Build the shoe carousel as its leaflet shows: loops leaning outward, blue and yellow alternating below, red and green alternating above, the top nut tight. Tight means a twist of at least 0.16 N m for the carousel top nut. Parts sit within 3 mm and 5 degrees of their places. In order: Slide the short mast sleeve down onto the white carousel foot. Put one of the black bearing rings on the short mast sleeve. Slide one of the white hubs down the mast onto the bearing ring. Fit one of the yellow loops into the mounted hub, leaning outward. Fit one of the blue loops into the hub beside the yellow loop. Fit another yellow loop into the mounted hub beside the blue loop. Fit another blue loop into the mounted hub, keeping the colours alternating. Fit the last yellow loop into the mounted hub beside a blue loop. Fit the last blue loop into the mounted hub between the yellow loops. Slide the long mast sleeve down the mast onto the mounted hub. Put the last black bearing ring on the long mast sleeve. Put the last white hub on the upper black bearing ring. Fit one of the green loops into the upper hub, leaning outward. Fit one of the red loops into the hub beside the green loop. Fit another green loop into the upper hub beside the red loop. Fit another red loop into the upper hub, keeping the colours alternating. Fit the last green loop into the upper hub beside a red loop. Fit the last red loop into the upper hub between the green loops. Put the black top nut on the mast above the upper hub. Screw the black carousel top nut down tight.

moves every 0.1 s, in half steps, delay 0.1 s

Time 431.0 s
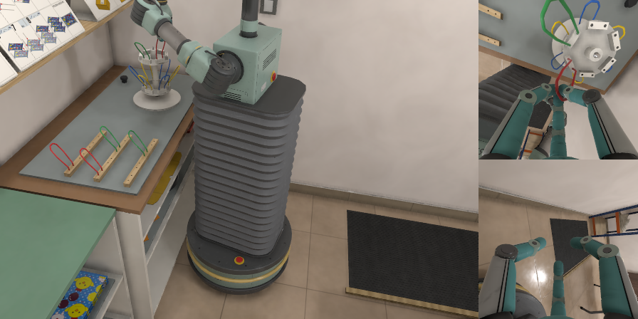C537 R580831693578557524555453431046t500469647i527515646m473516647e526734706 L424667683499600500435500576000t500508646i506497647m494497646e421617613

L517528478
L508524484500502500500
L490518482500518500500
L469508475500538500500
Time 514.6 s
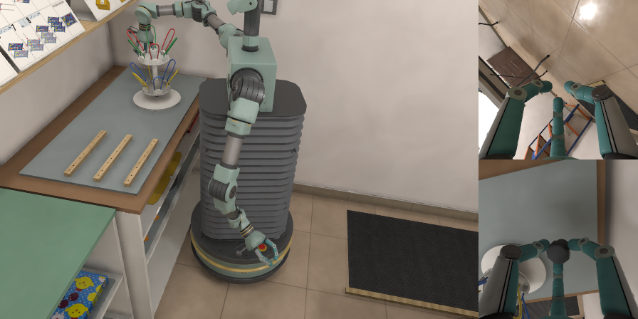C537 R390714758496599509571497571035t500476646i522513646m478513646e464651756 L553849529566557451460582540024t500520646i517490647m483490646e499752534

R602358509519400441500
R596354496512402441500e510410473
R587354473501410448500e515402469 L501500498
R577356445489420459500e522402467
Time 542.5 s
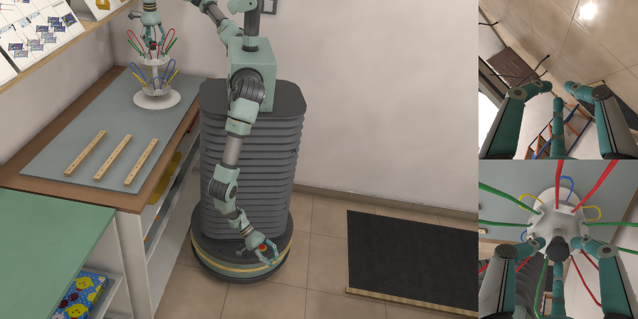C537 R408679704500600500546500589047t500469647i527515647m473516647e461635748 L553849529566557451460582540024t500520646i517490647m483490646e499752534

R503498499500350500500
R503498499500348500500
R503498499500356500500
R503498499500392500500
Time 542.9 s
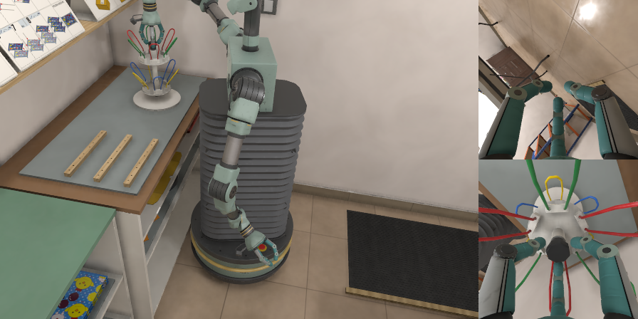C537 R408679704500600500469500595047t500469647i527515647m473516647e462633747 L553849529566557451460582540024t500520646i517490647m483490646e499752534

hold
hold
R501496498
hold
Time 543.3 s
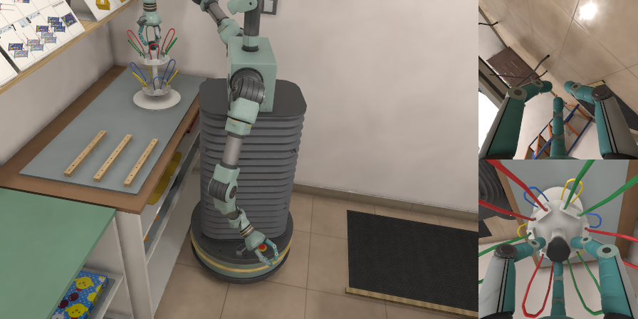C537 R408680704500600500436500577047t500469647i527515647m473516647e463632747 L553849529566557451460582540024t500520646i517490647m483490646e499752534

hold
R503496499500502500500t500505500i495498500m504498500
R503498499500504500500t500506500i495497500m504497500
R503498499500506500500t500506500i495497500m504497500
R503498499500506500500t500506500i495497500m504497500
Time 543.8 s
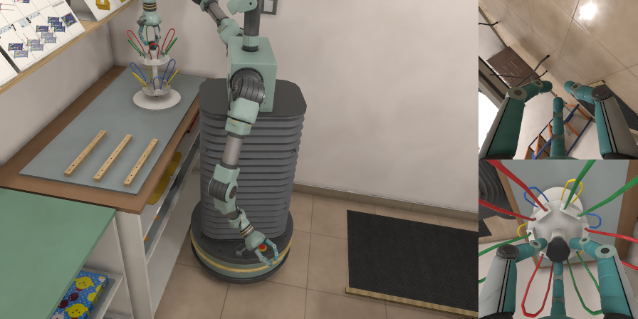C537 R408679704500600500437500577040t500473647i524514647m476514647e462632747 L553849529566557451460582540024t500520646i517490647m483490646e499752534

R503498499500506500500t500501500i499499500m505498500
R503498499500514500500t500503499i496497498m503498499
R503498499500548500500t500508496i490494495m508495496
R503498499500590500500t500510496i488494494m509494495
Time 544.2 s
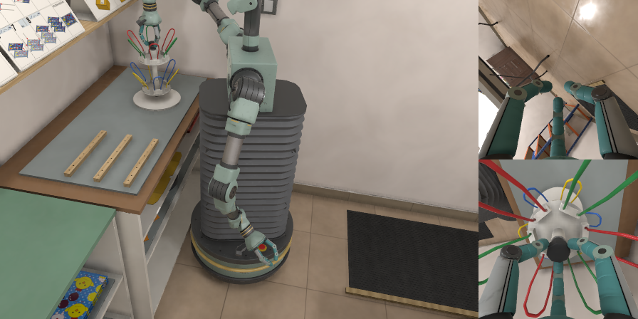C537 R408679704500600500441500581035t500474647i523512647m478513647e462632747 L553849529566557451460582540024t500520646i517490647m483490646e499752534

R503498499500622500500i488495495
R503496499500640500500
R503496499500646500500m509494496
R503496499500650500500m509493496e496506499
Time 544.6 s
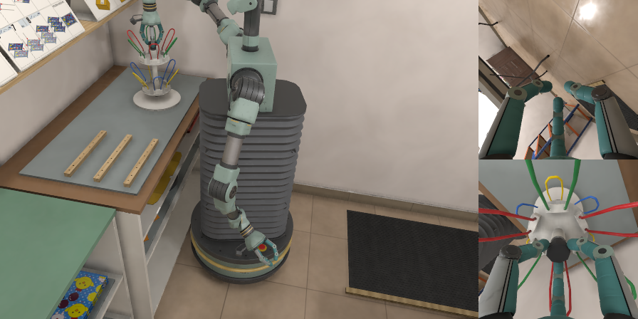C537 R408680704500600500498500600034t500475647i522512647m478513646e462634748 L553849529566557451460582540024t500520646i517490647m483490646e499752534

R503496499502650501500i488494495m510493496
R503496499502650501500t500511496i486493494m512492495
R504496498502650501500t500512495i485493493m513492494
R503496499500650500500
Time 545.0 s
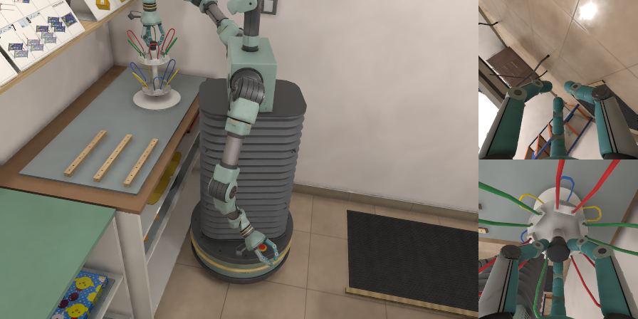C537 R408680704500600500569500572034t500475647i521512647m478513646e461635748 L553849529566557451460582540024t500520646i517490647m483490646e499752534

R503496499500650500500
R503496499500650500500m513491494
R504496498500650500500
R504496498500650500500
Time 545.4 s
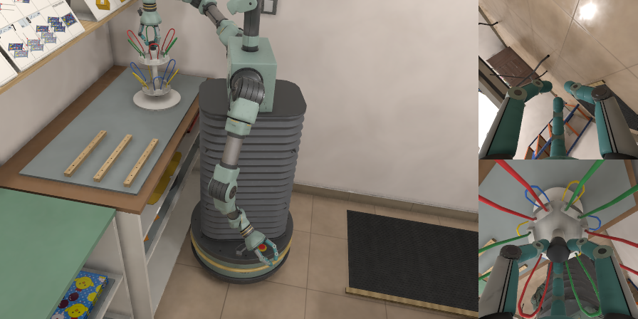C537 R408680704500600500600500502034t500476646i521512646m478513646e460638748 L553849529566557451460582540024t500520646i517490647m483490646e499752534

R504496498500650500500
R501496498500650500500
R502496497500650500500
R501496498500650500500
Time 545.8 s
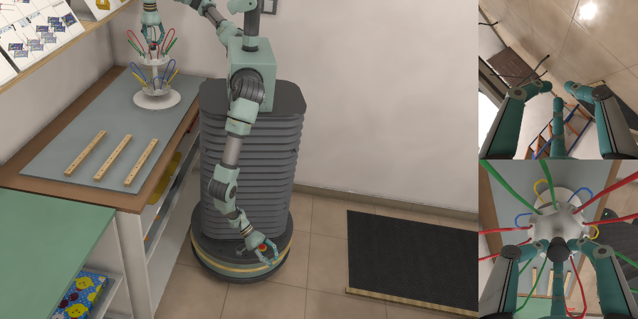C537 R408680704500600500578500438034t500476646i521512646m478513646e459640749 L553849529566556451460582540024t500520646i517490647m483490646e499752534

R501496498500650500500
R501498498500650500500
R501496498500650500500
R501498498500650500500
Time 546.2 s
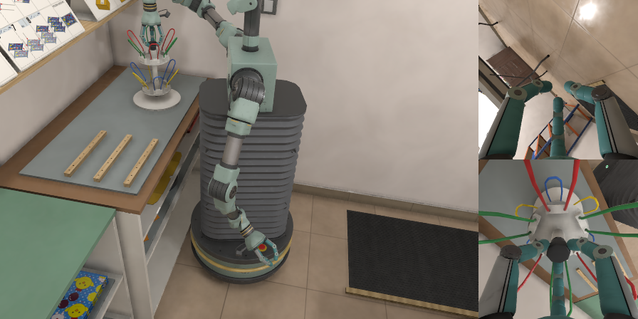C537 R408680704500600500510500401034t500476646i521512646m478513646e458643749 L553849529566557451460582540024t500520646i517490647m483490646e499752534

R501496498500650500500
R501496498500650500500
R501496498500650500500
R501496498500642500500
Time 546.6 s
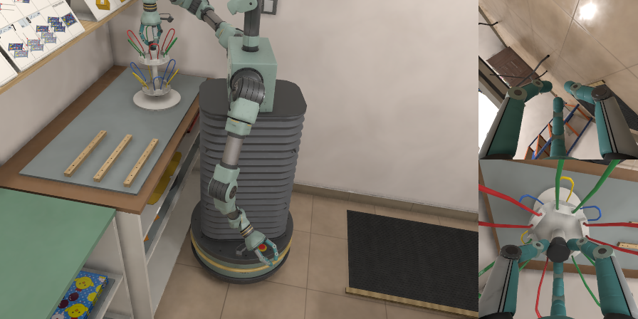C537 R408680704500600500429500429034t500476646i521512646m478513646e456647749 L553849529566557451460582540024t500520646i517490647m483490646e499752534

R501498498500606500500
R501496498500564500500
hold
hold
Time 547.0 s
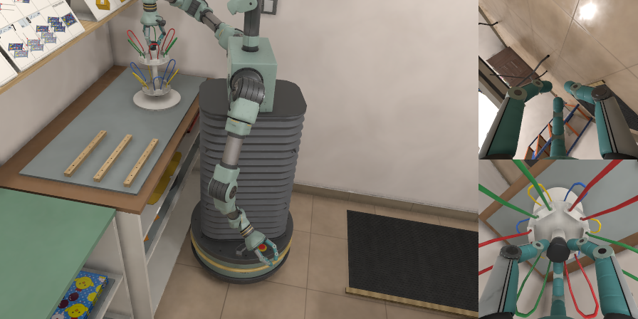C537 R408680704500600500403500476034t500476646i521512646m478512646e455649748 L553849529566557451460582540024t500520646i517490647m483490646e499752534

hold
hold
hold
R503496499500498500500t500506498i492497497m507495497
R503496499500488500500t500501500i499500500m501500500
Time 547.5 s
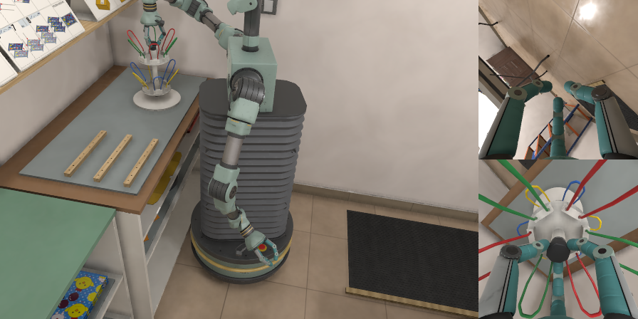C537 R408680704500600500402500479034t500475646i521512646m478512646e455649748 L553849529566557451460582540024t500520646i517490647m483490646e499752534

R503496499500452500500t500499500i501501500m499501500
R503498499500410500500t500497500i502501500m498501500
R503498499500374500500t500496500i503501500m497502500
R503498499500356500500i504501500m497502500
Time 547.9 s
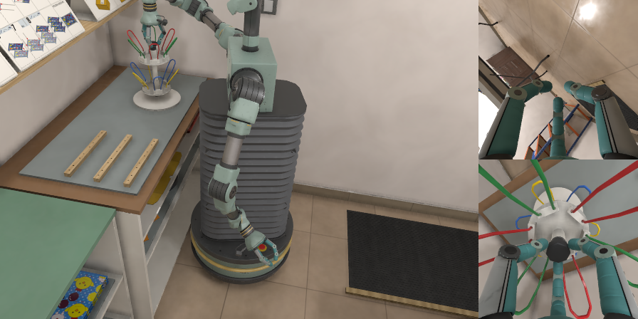C537 R408680704500600500412500453039t500473647i523514647m476513647e455648749 L553849529566557451460582540024t500520646i517490647m483490646e499752534

R503496499500350500500t500498500i503501500
R501496498500348500500t500499500i502501500
R501496498500348500500t500499500i501501500
R501496498500348500500
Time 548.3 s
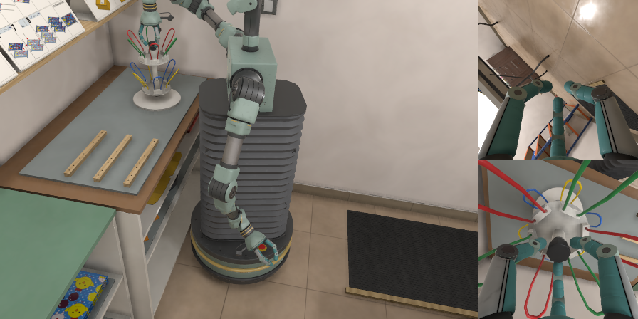C537 R408680704500600500470500404045t500470647i527515647m474515647e457645749 L553849529566557451460582540024t500520646i517490647m483490646e499752534

R503498499500348500500
R503496499499348502500
R503498499500348500500
R503496499500348500500
